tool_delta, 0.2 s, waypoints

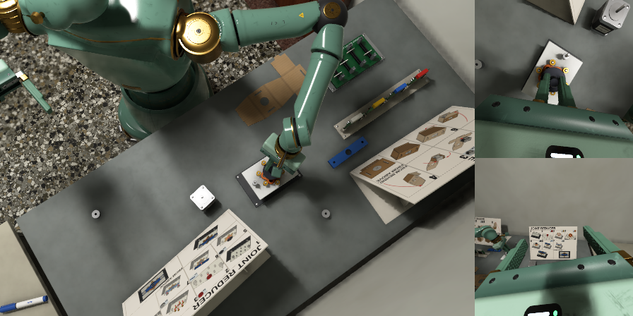R -417 721 229, 66 14 -74, -70 -22 -68, 110. L 102 1125 222, -22 94 -26, -79 -1 62, 17. Base. Camera 1241, 0 98 22, 100 0 0

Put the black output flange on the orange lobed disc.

R500500500 L499500504500500500491 B500500500
